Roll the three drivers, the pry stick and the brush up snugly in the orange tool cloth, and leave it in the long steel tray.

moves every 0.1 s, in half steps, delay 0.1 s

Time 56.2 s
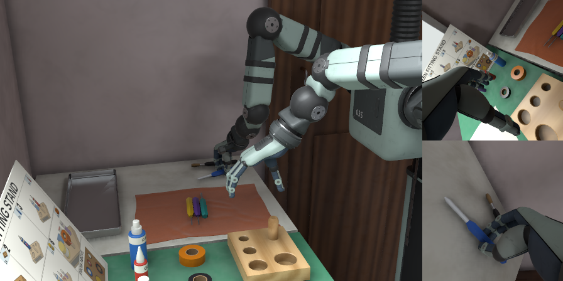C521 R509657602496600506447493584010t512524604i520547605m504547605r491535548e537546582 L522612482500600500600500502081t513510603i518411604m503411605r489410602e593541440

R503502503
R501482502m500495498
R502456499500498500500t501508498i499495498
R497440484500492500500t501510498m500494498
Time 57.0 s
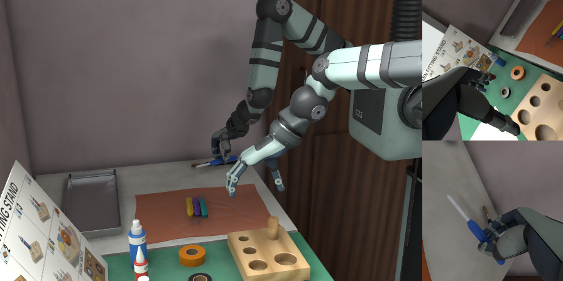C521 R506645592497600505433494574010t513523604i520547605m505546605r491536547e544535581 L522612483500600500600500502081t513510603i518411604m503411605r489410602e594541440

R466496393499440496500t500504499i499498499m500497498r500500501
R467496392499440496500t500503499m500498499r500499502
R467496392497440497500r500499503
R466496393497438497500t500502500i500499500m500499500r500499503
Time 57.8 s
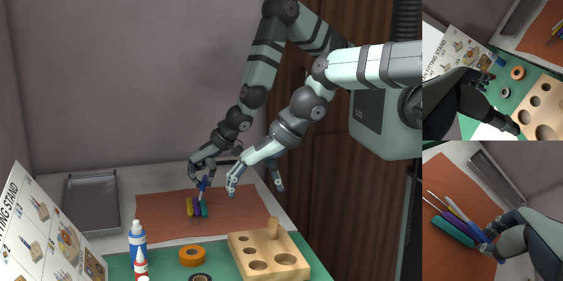C521 R493645549500600501400500499012t512522605i520547605m505547605r492534552e545538575 L522612482500600500600500502081t513510603i518411604m503411605r489410602e593541440

R492536478m500499499
R499526493498498501500i500499500r500500501
R502510499
Rt500504499i500498499m500498499
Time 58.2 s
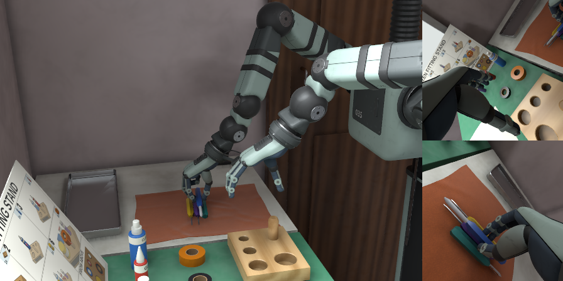C521 R492651544500600500400500490012t512522604i520547606m505547605r492534553e542542573 L522612482500600500600500502081t513510603i518411604m503411605r489410602e594541440

Rt500505499m500497499r500500499
hold
Rt501506499i499497499m500496499r500500498
R501498504
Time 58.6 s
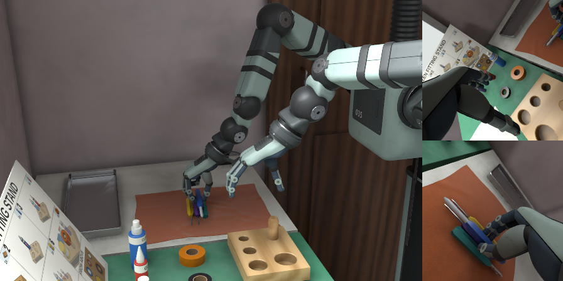C521 R492651544500600500400500491011t512523604i520547605m505546605r492534552e542542573 L522612482500600500600500502081t513510603i518411604m503411605r489410602e594541440

Rm500496498r500501498
R501498504t500505499
Rt500504500i500498500m500497499
Rt500503500i500499500m500498499r500500501
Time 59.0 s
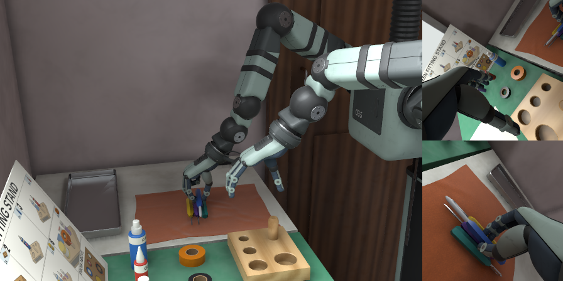C521 R492651544500600500400500491011t513523604i520547605m506546605r492535550e542542573 L522612482500600500600500502081t513510603i518411604m503411605r489410602e594541440

hold
R501504502500498500500t500502499m499499499r500499502
R500512503500494500500i500500499r500499502
R500514503500494500500
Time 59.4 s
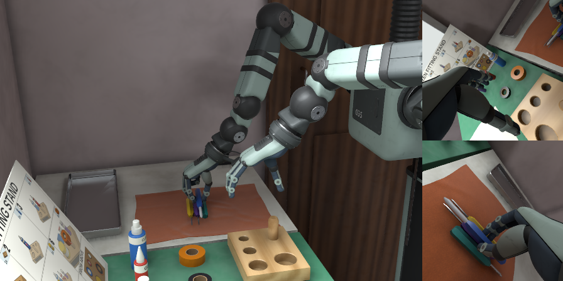C521 R492651544500600500401500490012t512522605i520547605m505546605r492535552e542543573 L522612482500600500600500502081t513510603i518411604m503411605r489410602e594541440

R500508503500496500500t500502500m500499500r500500502
Rt500505499i500497499m500497499r500500501
Rt501510498i499495499m500495498r500500499
Ri499496499r500500498
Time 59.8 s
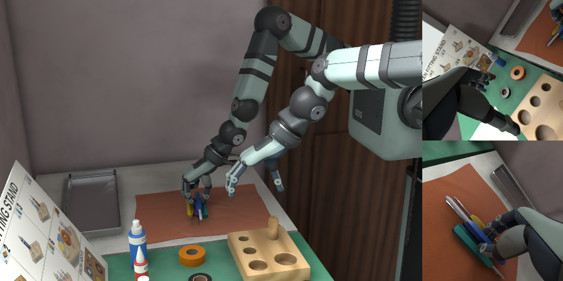C521 R491653544500600500401500487011t513522604i520547605m505546605r492534553e541544573 L522612482500600500600500502081t513510603i518411604m503411605r489410602e594541440

Rt500506499i499498499m500497499
Rt500501500i500500499m500499500r500500501
R501498502t500499500i500501500m500501500
Rt500499500
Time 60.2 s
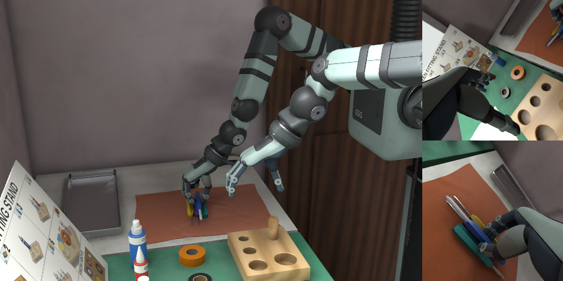C521 R491653544500600500401500487012t513522605i520547605m505546605r492534552e541544573 L522612482500600500600500502081t513510603i518411604m503411605r489410602e594541440

Rt500499500i500501500m500501500
Rt500498500i500501500m500501500
Rt500496500i501504500m500504500
Rt500493500i501510500m500509500r500500501
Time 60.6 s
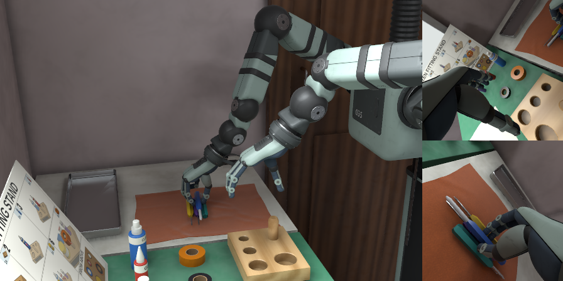C521 R491653544500600500401500487015t512520605i520548605m505548605r492534553e541544573 L522612482500600500600500502081t513510603i518411604m503411605r489410602e594541440

Rt500491500i500513501m500515500r500500502
Rt500490500i500514501m500515500
Ri499510500m500511500
Rt500497500m500506500
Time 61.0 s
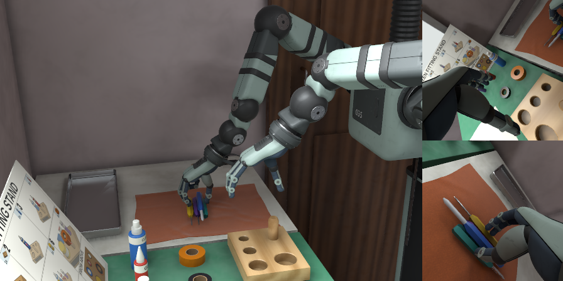C521 R491653544500600500401500487040t512510605i520563606m505564605r492534555e541544573 L522612482500600500600500502081t513510603i518411604m503411605r489410602e594541440

Ri500503500
Rt500502500
hold
R501496502
R503488503
